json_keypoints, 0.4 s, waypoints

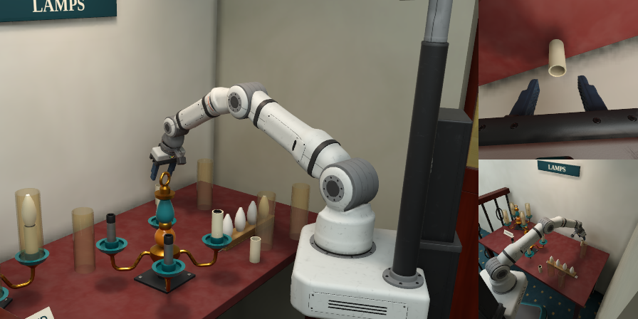R 698 -510 115, 33 -29 -90, 66 75 0, 55. Camera 92 1384 809, 16 -94 -30, -98 -18 4
{"arm": {"points": [658.5, -475.5, 222.7, 673.5, -538.5, 115.0, 722.7, -482.1, 114.8]}}

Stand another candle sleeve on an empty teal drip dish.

{"arm": {"points": [666.3, -485.9, 202.5, 684.8, -550.6, 96.3, 732.8, -493.3, 96.0]}}
